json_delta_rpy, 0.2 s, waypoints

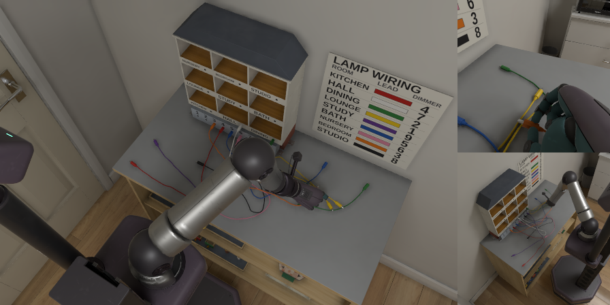R 574 -256 29, 50 -1 -86, -2 -100 0, 0, tips 17 35 106, 19 56 108, 7 45 62, -10 43 55, -22 42 51. Base. Camera -88 -370 1327, 43 30 -85, 51 -86 -5

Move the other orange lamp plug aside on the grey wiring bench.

{"arm": {"position": {"x": -11.8, "y": -15.6, "z": 0.6}, "rotation": {"roll": -0.3, "pitch": 0.3, "yaw": -18.5}, "thumb": {"thumb_x": 3.0, "thumb_y": 18.5, "thumb_z": -11.5}, "index": {"index_x": 4.1, "index_y": -17.5, "index_z": -12.5}, "middle": {"middle_x": 0.0, "middle_y": 0.1, "middle_z": 0.0}, "ring": {"ring_x": -0.1, "ring_y": 0.3, "ring_z": -0.2}, "little": {"little_x": 0.7, "little_y": -0.9, "little_z": 0.6}}}
